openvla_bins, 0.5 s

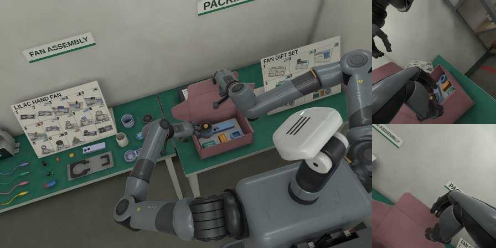R 135 -148 1171, -3 20 98, -31 -93 18, 36, tips 17 20 123, 26 73 125, 6 73 124, -15 73 121. L 28 62 1301, 33 31 89, -89 42 19, 40, tips 17 -18 124, 26 -75 124, 6 -75 124, -15 -75 121. Base. Camera 2004, -10 -57 -81

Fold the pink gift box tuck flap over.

110 95 162 128 126 125 68 128 132 128 127 124 129 128 124 128 128 124 128 139 149 155 127 128 130 82 128 124 128 128 132 128 128 131 128 128 132 128 128 128 128
